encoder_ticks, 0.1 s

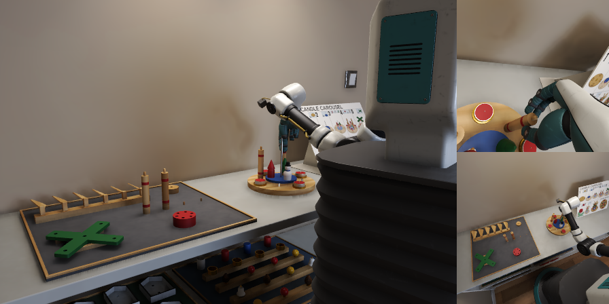R joints 31 1 90 -25 -94 43, 548 -311 946, 0 3 -100, 64 -77 -2, 18, tips 15 31 125, 24 63 125, 7 63 125, -10 43 56, -22 42 51. Torso joints 377. Base. Camera -259 782 1205, 70 -69 -20, -70 -71 0
2399,2061,3074,1761,976,2534,18,15,31,125,24,63,125,7,63,125,-10,43,56,-22,42,51,377,0,0,2048

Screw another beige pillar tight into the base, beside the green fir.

2353,2152,3171,2027,1029,2260,20,15,30,125,24,65,125,7,65,125,-10,42,56,-22,41,52,377,0,0,2048
